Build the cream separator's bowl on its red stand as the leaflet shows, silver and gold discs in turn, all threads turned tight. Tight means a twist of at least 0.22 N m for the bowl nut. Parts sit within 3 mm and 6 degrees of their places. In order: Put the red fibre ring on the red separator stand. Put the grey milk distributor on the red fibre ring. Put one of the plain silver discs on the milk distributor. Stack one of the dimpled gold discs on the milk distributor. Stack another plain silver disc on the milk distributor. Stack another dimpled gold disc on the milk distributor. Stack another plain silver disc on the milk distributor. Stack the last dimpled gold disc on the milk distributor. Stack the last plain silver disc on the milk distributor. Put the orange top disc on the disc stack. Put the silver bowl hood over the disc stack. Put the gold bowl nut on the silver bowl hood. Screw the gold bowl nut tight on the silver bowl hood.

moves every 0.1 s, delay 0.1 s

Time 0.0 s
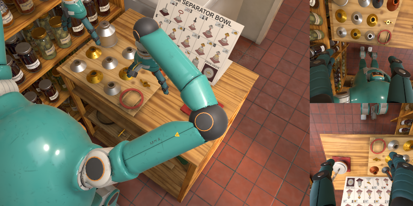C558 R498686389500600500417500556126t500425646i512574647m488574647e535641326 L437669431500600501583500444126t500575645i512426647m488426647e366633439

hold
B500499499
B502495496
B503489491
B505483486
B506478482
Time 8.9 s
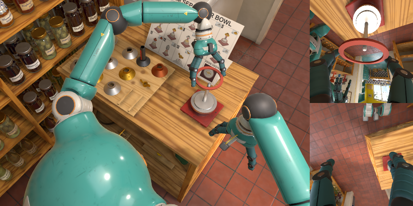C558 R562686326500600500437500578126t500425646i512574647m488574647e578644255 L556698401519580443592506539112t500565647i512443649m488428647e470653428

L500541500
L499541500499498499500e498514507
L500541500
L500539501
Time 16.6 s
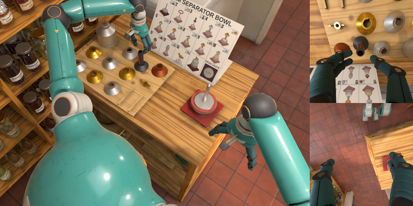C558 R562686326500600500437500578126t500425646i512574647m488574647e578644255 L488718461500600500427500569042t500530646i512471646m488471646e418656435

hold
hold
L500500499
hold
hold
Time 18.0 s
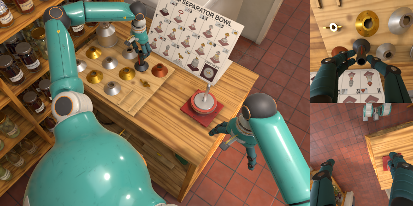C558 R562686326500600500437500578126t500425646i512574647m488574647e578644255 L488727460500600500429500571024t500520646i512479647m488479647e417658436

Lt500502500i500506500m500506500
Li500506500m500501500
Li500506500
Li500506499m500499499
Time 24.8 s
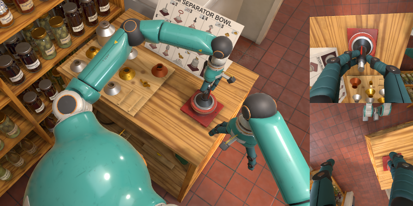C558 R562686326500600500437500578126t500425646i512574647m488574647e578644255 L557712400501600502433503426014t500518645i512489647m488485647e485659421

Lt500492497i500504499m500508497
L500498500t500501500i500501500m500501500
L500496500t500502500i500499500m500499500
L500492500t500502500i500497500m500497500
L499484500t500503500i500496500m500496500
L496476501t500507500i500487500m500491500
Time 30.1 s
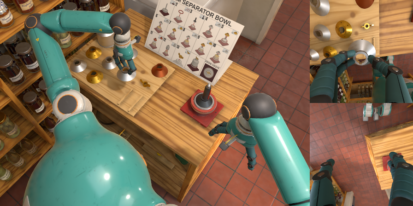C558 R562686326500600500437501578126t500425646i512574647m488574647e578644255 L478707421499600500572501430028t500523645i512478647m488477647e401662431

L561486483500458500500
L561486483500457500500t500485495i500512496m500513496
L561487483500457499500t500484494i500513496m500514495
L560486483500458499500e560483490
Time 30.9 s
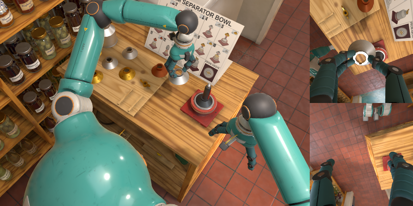C558 R562686326500600500437501578126t500425646i512574647m488574647e578644255 L530695408499600500589501545028t500523645i512479647m488478647e456647430

L554489484500470499500e549494469
L547494487500480499500e542499471
L535502491500489499500
L522513495
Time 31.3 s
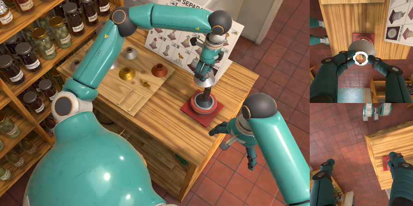C558 R562686326500600500437500578126t500425646i512574647m488574647e578644255 L552691402499600500565501576028t500523645i512479647m488478647e478644417

L510518498
L503518500
L500512500
L500506500
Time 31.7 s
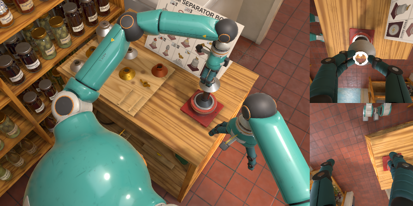C558 R562686326500600500437500578126t500425646i512574647m488574647e578644255 L556698401500600500563500577028t500523645i512479647m488478647e484648415

L500501500
hold
hold
hold
L500509500499498503500
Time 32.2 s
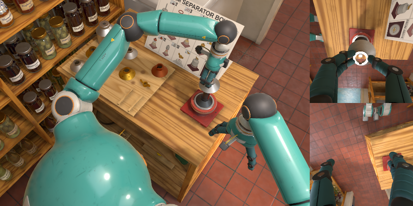C558 R562686326500600500437500578126t500425646i512574647m488574647e578644255 L556699401500600500564500577028t500523645i512479647m488478647e483648416

L499519500498497506500
L500522500498498505500
L500519500
L500516500
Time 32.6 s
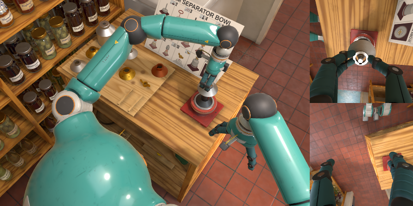C558 R562686326500600500437500578126t500425646i512574647m488574647e578644255 L556706401494600497561506579028t500523645i512479647m488478647e486652416

L499515500
L500517500
L500519501
L500524500
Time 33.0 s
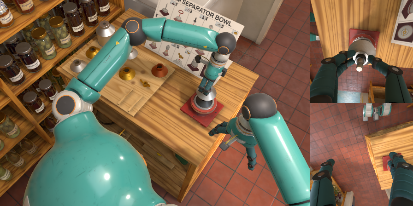C558 R562686326500600500437500578126t500425646i512574647m488574647e578644255 L556713401494600497561506579028t500523645i512479647m488478647e486655417

L499526500
L500525500
L500520500
L499512500
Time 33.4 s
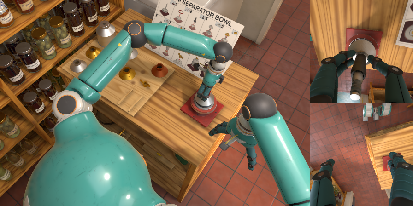C558 R562686326500600500437500578126t500425646i512574647m488574647e578644255 L556724401494600497561506579028t500523645i512479647m488478647e487659419

hold
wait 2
Lt500492498i500507498m500508498
L500498500t500499500i500500501m500500501
L500496500t500501500i500498500m500498500
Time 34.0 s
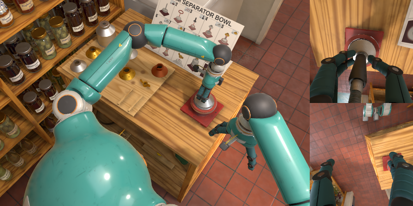C558 R562686326500600500437500578126t500425646i512574647m488574647e578644255 L556726401494600497561506579028t500523645i512479647m488478647e487661420

L500492500t500502500i500497500m500497500
L500483500t500503499i500496499m500496499
L500473500t500508499i500492499m500492499
L499459500t500508500i500491500m500492500e497479492
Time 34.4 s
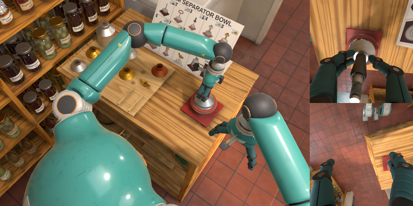C558 R562686326500600500437500578126t500425646i512574647m488574647e578644255 L556722401494600497561506579033t500526645i512476647m488475647e487659419

L496449502m500494500
L480454511
L463469522500502500500
L451489530499512500500t500501500
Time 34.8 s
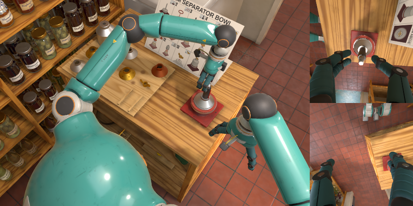C558 R562686326500600500437500578126t500425646i512574647m488574647e578644255 L553703402494600497561505579049t500533645i512468647m488467647e482650418

L447504531499524499500
L446512531498535499500
L446514531498542498500e443511526
L446514531498545498500
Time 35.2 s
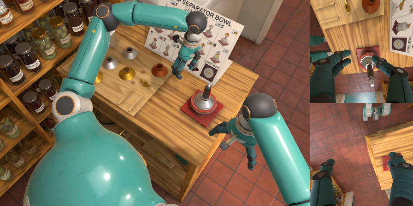C558 R562686326500600500437500578126t500425646i512574647m488574647e578644255 L530702415495600498583505555050t500534645i512467647m488467647e460651431

L445514532499546498500
L446515531499546498500
L447515531499547498500
L446517531500547499500
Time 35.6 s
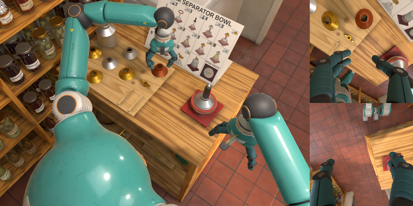C558 R562686326500600500437500578126t500425646i512574647m488574647e578644255 L507708428498600498600502492050t500534645i512467647m488467647e434657438

L447519530500546499500
L450524529500547499500
L453531527500545499500
L462538522500535499500
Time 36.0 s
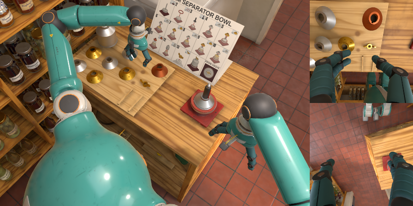C558 R562686326500600500437500578126t500425646i512574647m488574647e578644255 L484717441499600499571500430050t500534645i512467647m488467647e410663435

L471541517501524499500
L483535510501513500500
L492526505
L498514502
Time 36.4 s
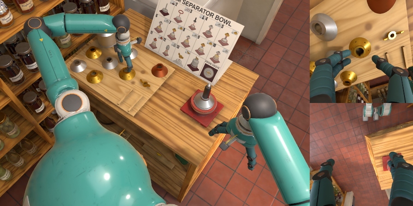C558 R562686326500600500437500578126t500425646i512574647m488574647e578644255 L471733448500600500540500408050t500534645i512467647m488467647e399666431

L499506500
hold
hold
hold
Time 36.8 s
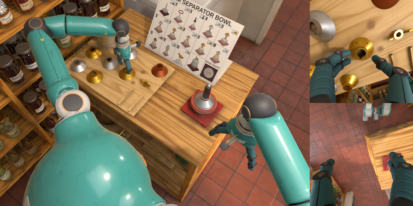C558 R562686326500600500437500578126t500425646i512574647m488574647e578644255 L470737448500600500540500408050t500534645i512467647m488467647e398666431

L500508500t500495500i500505500m500505500
L501516499
L501515498t500495500i500505500m500505500
L500509499t500495500i500505500m500505500
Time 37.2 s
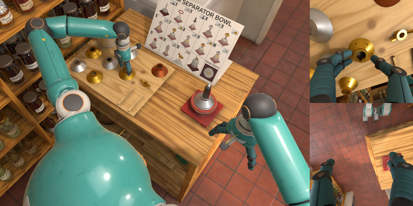C558 R562686326500600500437500578126t500425646i512574647m488574647e578644255 L471741448500600500540500408043t500530645i512471647m488470647e399666431

L500504500t500495500i500505500m500505500
Lt500495500i500505500m500505500
Lt500495500i500505500m500505500
Lt500499500i500501500m500505500
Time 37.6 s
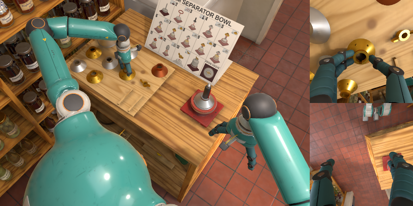C558 R562686326500600500437500578126t500425646i512574647m488574647e578644255 L471743448500600500540500408033t500525646i512475647m488476647e400667432

Li500502500m500501500
L500499500t500494498i500505498m500505498
L500489500
L500476500500499500500t500493498i500505499
L503461499500494499500t500492498i500506499m500504499
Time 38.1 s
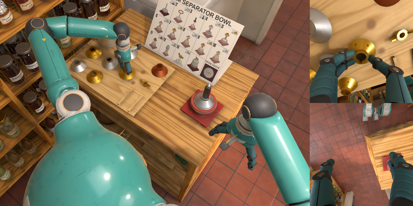C558 R562686326500600500437500578126t500425646i512574647m488574647e578644255 L471740448500600500540500408030t500524645i512477646m488478646e399667431

L507450496499488500500m500505499
L516447490499478500500t500491498i500507498m500506499
L527450485500470500500t500491497i500508497m500507498e524491508
L538459479500466501500t500490497i500509497m500508498e536488511
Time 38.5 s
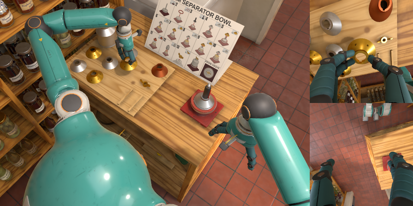C558 R562686326500600500437500578126t500425646i512574647m488574647e578644255 L475719445501600500561499421029t500523645i512477647m488478647e400665431

L545468475500464501500t500489496i500510497m500509497
L549477472500464501500
L552482470500464500500t500487496i500511497m500510497
L552485469500463500500
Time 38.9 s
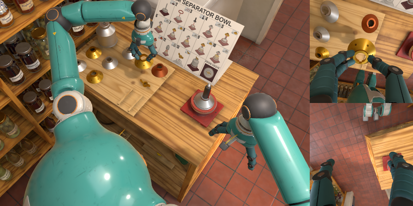C558 R562686326500600500437501578126t500425646i512574647m488574647e578644255 L495706435499600500592501462028t500523645i512477647m488478646e418659436

L552485470500463499500t500486495i500513496m500511496
L553486470500463499500e554484492
L553486470500463500500t500484494i500514496m500513496e554482486
L552485470500464500500
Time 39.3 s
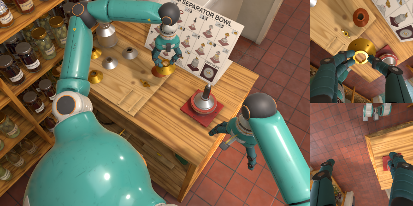C558 R562686326500600500437501578126t500425646i512574647m488574647e578644255 L518700422500600500599500515028t500523645i512477647m488478646e442654436

L552485470500464500500
L552485470500465499500
L551486470500467499500
L546489473500475500500
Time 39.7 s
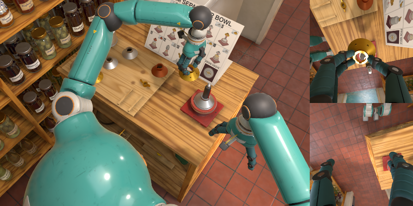C558 R562686326500600500437501578126t500425646i512574647m488574647e578644255 L541693409500600500578500562028t500522645i512477647m488478646e465647427

L539494478500484500500
L527504485500492499500
L517513490500497499500
L508519496
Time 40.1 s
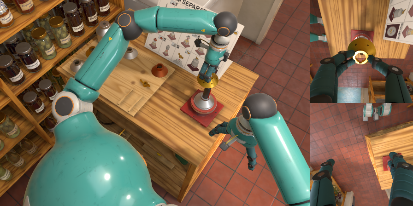C558 R562686326500600500437500578126t500425646i512574647m488574647e578644255 L555692401500600500563500577028t500522645i512477647m488478646e482646416

L503519499
L500512500e498501503
L499504500
hold
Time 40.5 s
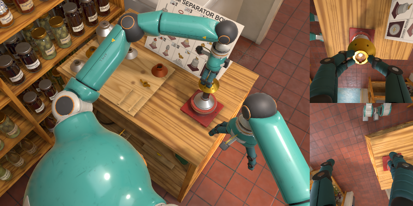C558 R562686326500600500437500578126t500425646i512574647m488574647e578644255 L557699400500600500563500578028t500522645i512477647m488478646e484649416

hold
hold
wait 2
L500499501
hold
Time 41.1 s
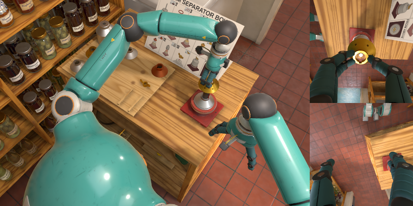C558 R562686326500600500437500578126t500425646i512574647m488574647e578644255 L557699400500600500563500577028t500522645i512477647m488478646e484649416

hold
hold
L500511500497499501500
L500522500494498502500
L500525501
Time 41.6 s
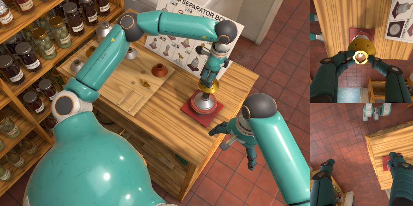C558 R562686326500600500437500578126t500425646i512574647m488574647e578644255 L557700400500600498563502578028t500522645i512477647m488478646e484649416

L500521500
L500518499
L500518499
L499522500
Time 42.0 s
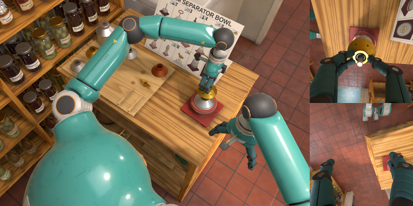C558 R562686326500600500437500578126t500425646i512574647m488574647e578644255 L557710400499600494562505578028t500522645i512477647m488478646e484654419

L499526501
L500527501
L499524500
L499515500
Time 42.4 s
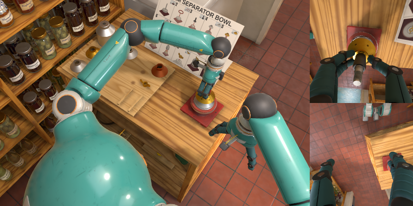C558 R562686326500600500437500578126t500425646i512574647m488574647e578644255 L557720400499600494562505578028t500522645i512477647m488478646e484659421

hold
hold
hold
Lt500492498i500507498m500506498
L500498500t500499500i500501500m500501500
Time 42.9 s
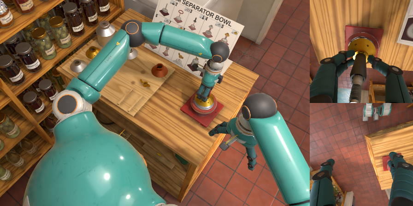C558 R562686326500600500437500578126t500425646i512574647m488574647e578644255 L557724400499600494562505578028t500522645i512477647m488478646e485661421

L500496500t500502500i500498500m500498500
L500492500t500502500i500497500m500497500
L500483500t500503500i500496500m500496500
L500472500t500508500i500492500m500492500
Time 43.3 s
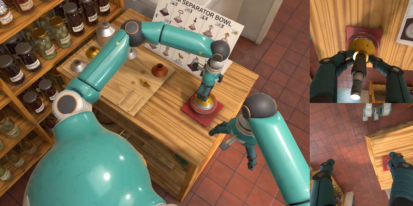C558 R562686326500600500437500578126t500425646i512574647m488574647e578644255 L557722400498600494562505578033t500525645i512475647m488476646e485660421

L498458502t500508500m500492500
L494450506
L480457520t500503500e479480506
L465474534500502500500m500498500e464487519
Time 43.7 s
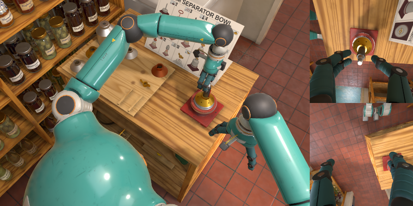C558 R562686326500600500437500578126t500425646i512574647m488574647e578644255 L555703402499600494562505578048t500533646i512468647m488468647e483653419

L457493543500509499500t500501500e456497527
L455505545500517499500
L455511545500523499500
L455512545501527499500
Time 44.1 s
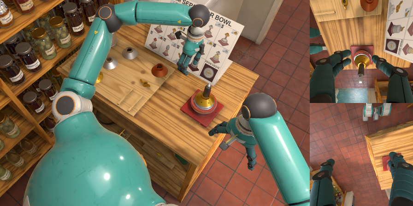C558 R562686326500600500437500578126t500425646i512574647m488574647e578644255 L536701420499600495575504567050t500534645i512467647m488467647e465651429

L455512544501529499500
L454513544501530499500e454509513
L454513545501531499500
L455512545501531499500
